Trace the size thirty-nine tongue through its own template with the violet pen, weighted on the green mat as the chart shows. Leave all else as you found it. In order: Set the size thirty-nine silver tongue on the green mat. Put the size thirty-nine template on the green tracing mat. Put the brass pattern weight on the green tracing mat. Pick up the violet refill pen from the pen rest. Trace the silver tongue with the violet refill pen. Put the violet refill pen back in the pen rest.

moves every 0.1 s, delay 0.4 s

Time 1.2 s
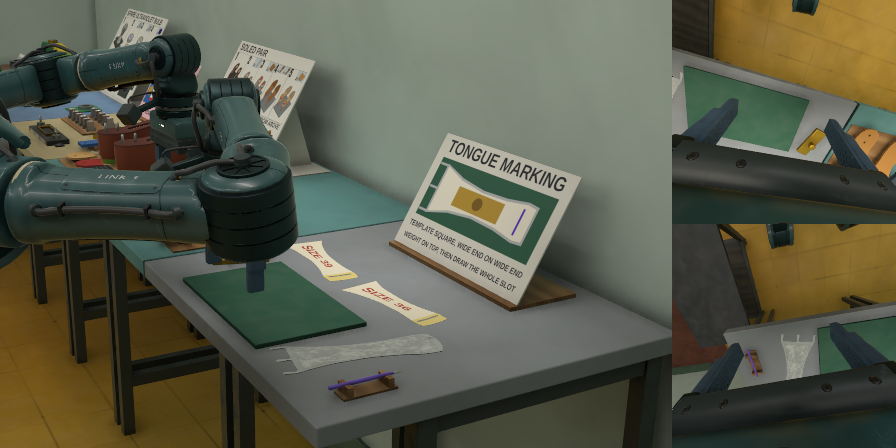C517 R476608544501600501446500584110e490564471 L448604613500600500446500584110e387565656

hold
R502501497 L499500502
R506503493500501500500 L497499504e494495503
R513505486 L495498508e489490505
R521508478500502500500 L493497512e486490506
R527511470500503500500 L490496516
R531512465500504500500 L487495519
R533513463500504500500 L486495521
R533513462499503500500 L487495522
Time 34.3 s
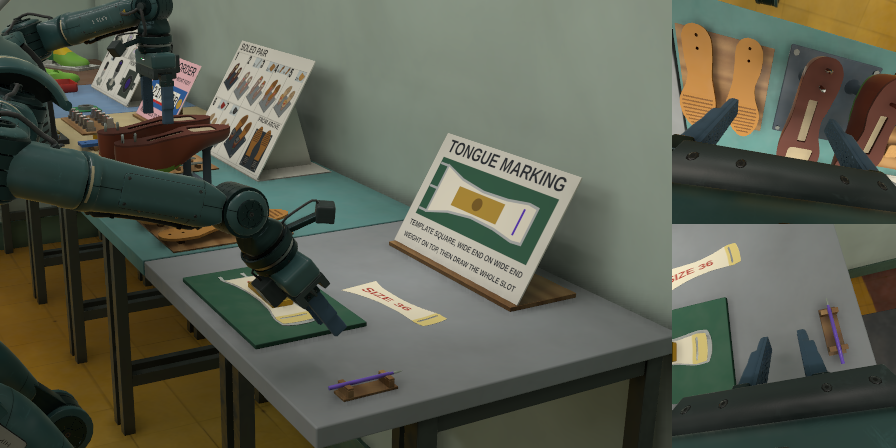C517 R507627554552580530550500413034e416561501 L416596732501600500450500586110e346562753

hold
hold
hold
R503503504
R505508508500500500488
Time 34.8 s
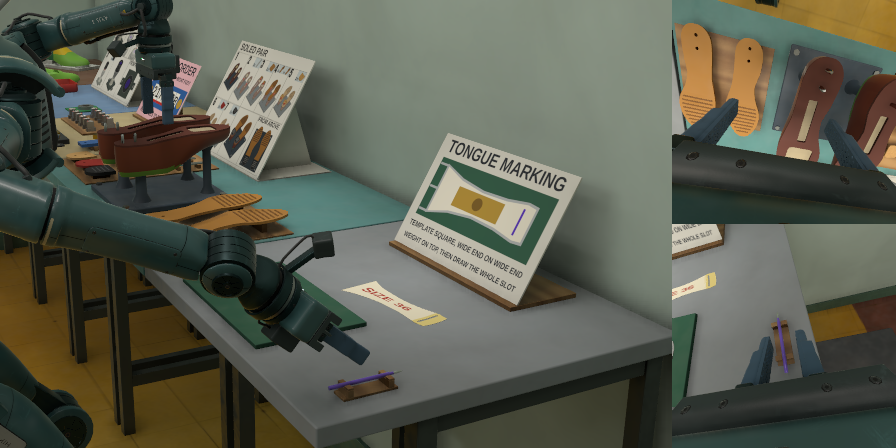C517 R515628534567564538549500413030e409567500 L416596732501600500450500586110e346562753

R507514511
R508517511500500501500
R506518508
R503517504
R501514501
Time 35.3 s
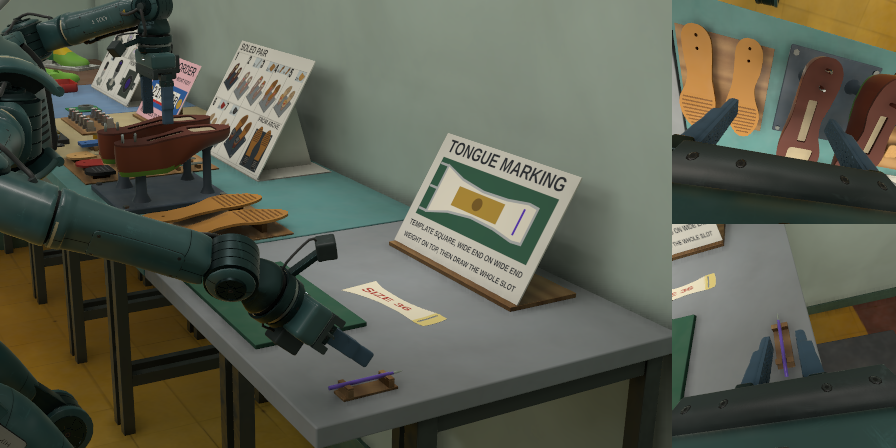C517 R517630535567564538549500413026e411567500 L416596732501600500450500586110e346562753

R500511500
R499508499
R500504500
R500502500
hold
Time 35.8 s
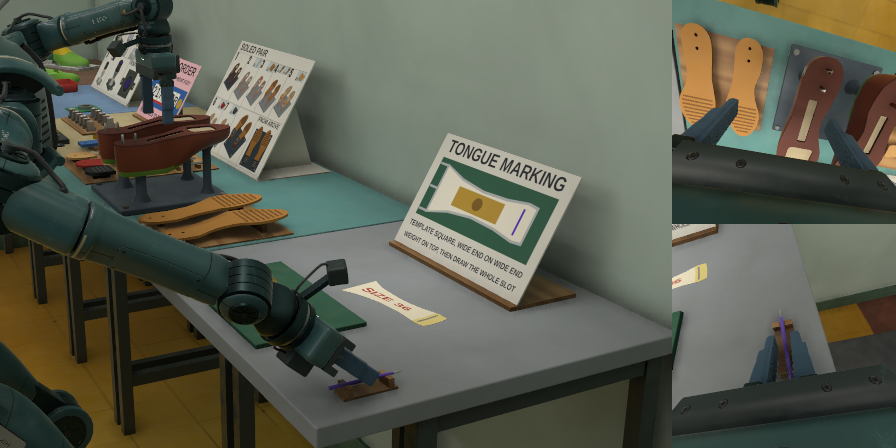C517 R519639539567564538549501413018e418569502 L416596732501600500450500586110e346562753

hold
R500501500500500500494
hold
hold
hold
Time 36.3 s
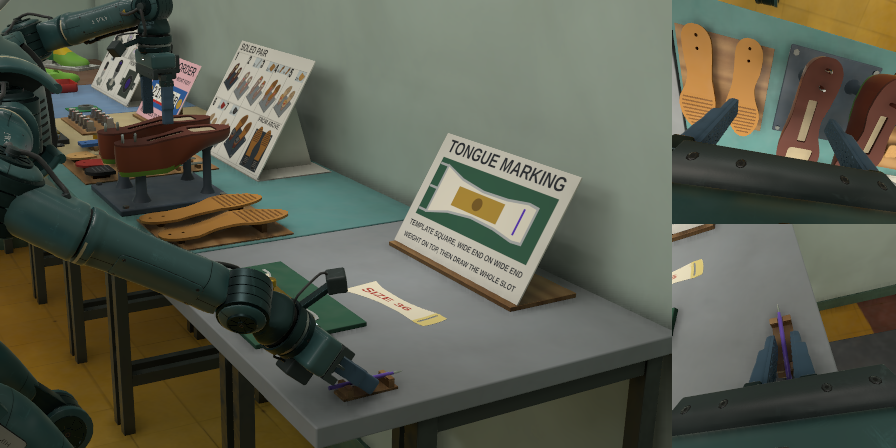C517 R519641539567564538549500413018e419570502 L416596732501600500450500586110e346562753

R501501499500500500488
hold
hold
R500501500
R500499500
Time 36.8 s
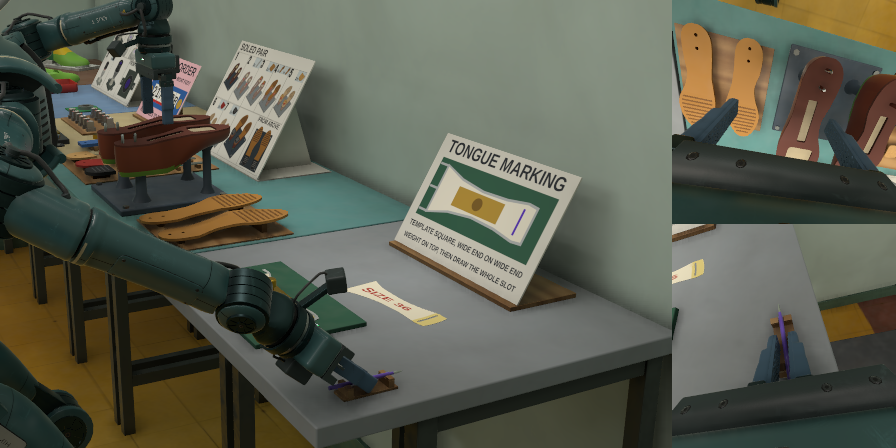C517 R519641539567564539550501413008e419570502 L416596732501600500450500586110e346562753

R500495500
R500490500
R500485500
R500484500
R500488500
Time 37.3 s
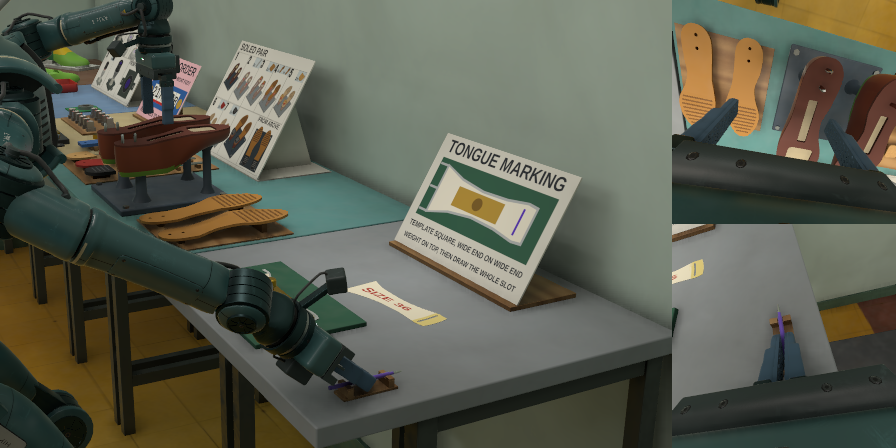C517 R519641539567564538549501413004e419570502 L416596732501600500450500586110e346562753

R500493501
hold
R500499500
hold
hold
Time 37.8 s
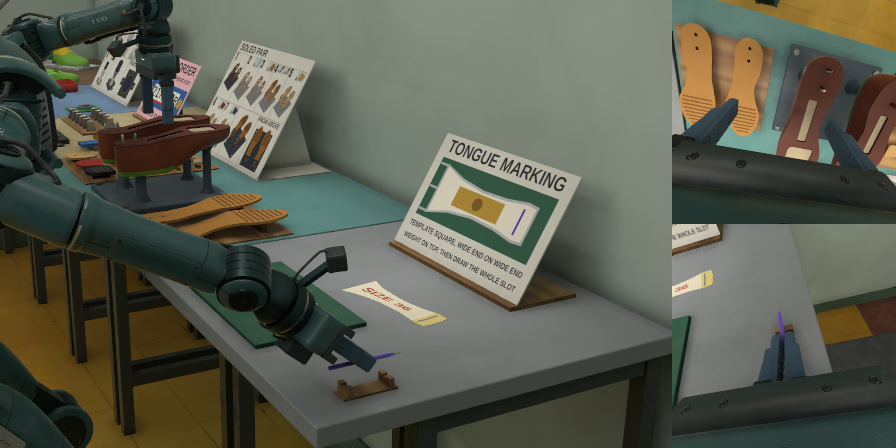C517 R519634539567564538549500413004e417567501 L416596732501600500450500586110e346562753

R499500502497497499500
R498499506493494498500
R495497511487489496500
R493496515482484495500e500496500
R492494519479479494500
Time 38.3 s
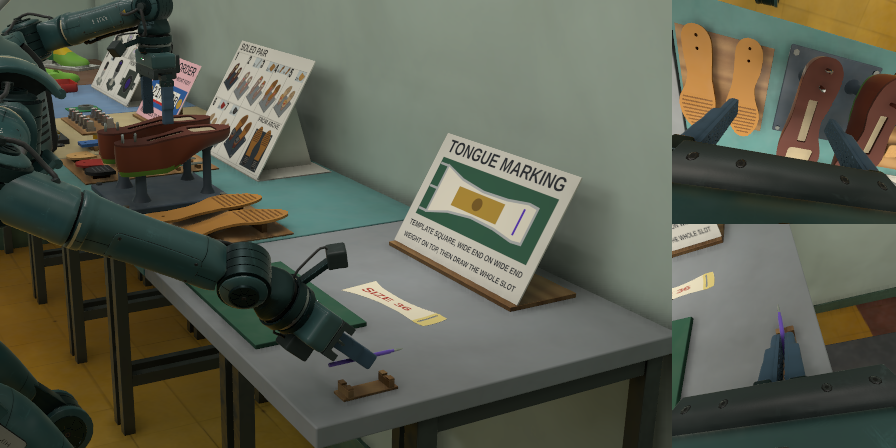C517 R519633539567564538550500413004e416567501 L416596732501600500450500586110e346562753

R491493522476476494500
R490494522475474494500
R490494522475473493500
R490494523476473494500
R490494523477472494500
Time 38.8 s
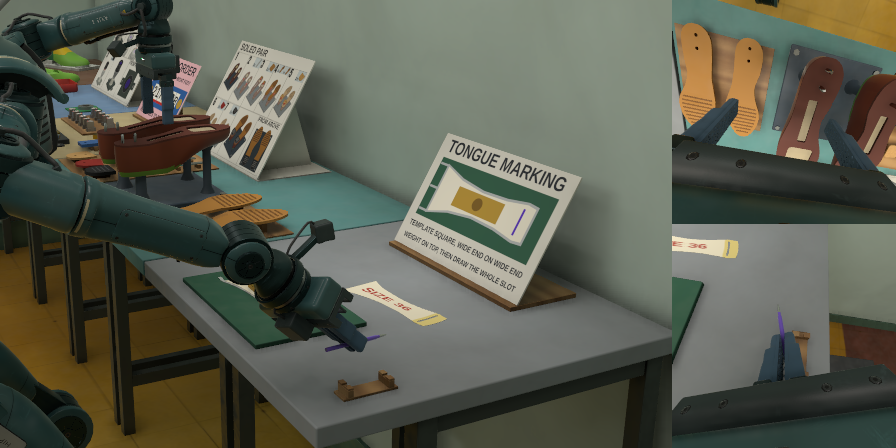C517 R515630547562569536571469437004e417565501 L416596732501600500450500586110e346562753

R489494523477471494500
R489494522478471495500
R490496522478471496500
R490498523479470496500
R490499523479470495500
